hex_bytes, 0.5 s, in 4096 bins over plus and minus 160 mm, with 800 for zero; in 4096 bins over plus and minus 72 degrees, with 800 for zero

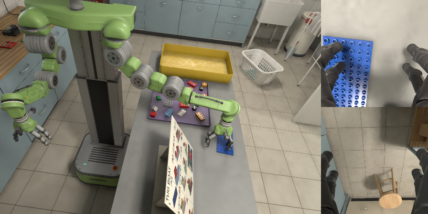R -559 937 648, 0 100 0, 99 0 -10, 126, tips 18 -74 147, 18 74 147, -18 74 147, -18 -74 147. L 405 1003 711, -4 98 -19, -99 -2 10, 101, tips 18 59 146, 18 -58 147, -18 -59 147, -18 58 147. Base. Camera 1044, 6 71 70, 100 -8 0

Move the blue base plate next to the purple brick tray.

8008008008008008000008008008008008008008008008008008008006EB7447D78137F78490008008BC8078007437FB8007467FA8008B57FB800800800
